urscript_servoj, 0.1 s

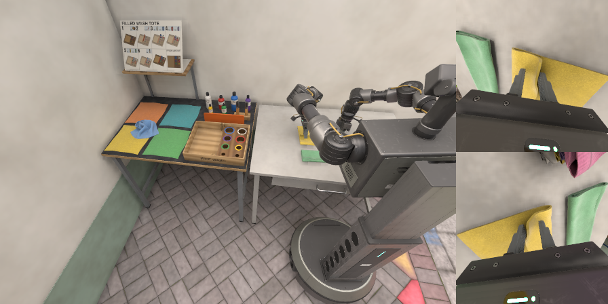R joints 87 -2 -117 63 -61 27 75, 530 -16 817, -26 15 -95, -96 10 28, 28. L joints 89 13 -122 63 -68 30 44, 555 189 817, -30 -8 -95, 95 -14 -29, 28. Torso joints 733. Base. Camera -506 628 1855, 67 5 -74, 1 -100 -6
servoj([1.5225, -0.0288, -2.0487, 1.0958, -1.0733, 0.4742, 1.3097]) # right
rq_move(190) # right
servoj([1.5542, 0.2187, -2.1314, 1.1007, -1.1809, 0.5184, 0.7755]) # left
rq_move(190) # left
set_torso([0.733])
set_base([0.000, 0.000, 0.0000])

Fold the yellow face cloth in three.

servoj([1.5316, -0.0100, -2.0305, 1.1605, -1.0580, 0.3774, 1.3518]) # right
rq_move(162) # right
servoj([1.5595, 0.2744, -2.0874, 1.1948, -1.1387, 0.4138, 0.8293]) # left
rq_move(162) # left
set_base([0.000, 0.000, -0.0002])
